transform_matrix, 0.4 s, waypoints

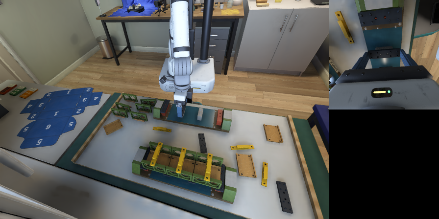R 405 52 68, 0 -1 -100, -99 13 0, 89. Camera 926 112 599, -67 -19 -72, -18 98 -10
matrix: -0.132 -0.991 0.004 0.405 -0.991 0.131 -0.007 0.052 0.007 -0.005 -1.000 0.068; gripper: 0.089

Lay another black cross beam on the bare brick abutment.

matrix: -0.132 -0.991 -0.008 0.405 -0.991 0.132 -0.008 0.052 0.008 0.007 -1.000 0.067; gripper: 0.107
